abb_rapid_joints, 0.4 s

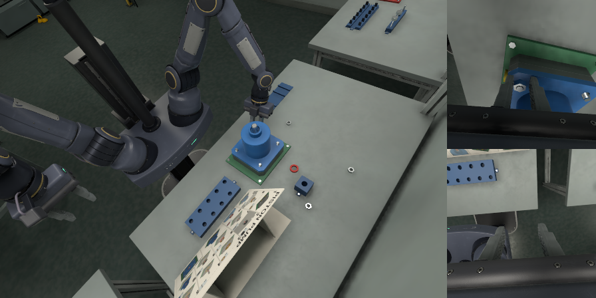R joints 2 -12 2 97 -20 94 -1, 302 -320 1202, 0 0 -100, 0 -100 0, 50. L joints -2 28 -34 122 30 36 44, 351 275 877, 4 -34 -94, 99 14 -1, 24. Torso joints 539. Base. Camera 733 -143 1649, -46 27 -84, 74 65 -19
T_ROB_R: MoveAbsJ [1.6,-12.1,2.0,97.3,-19.6,94.5,-1.3], vmax, fine, tool0;
T_ROB_R: g_MoveTo 50.2;
T_ROB_L: MoveAbsJ [-1.5,28.5,-34.3,121.6,29.7,35.8,43.9], vmax, fine, tool0;
T_ROB_L: g_MoveTo 24.0;
Set_torso [538.8];
Set_base [0.0,0.0,0.0];

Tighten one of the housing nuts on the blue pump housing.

T_ROB_L: MoveAbsJ [-5.0,28.4,-33.2,124.3,30.8,32.6,46.4], vmax, fine, tool0;
Set_base [0.2,0.1,0.0];
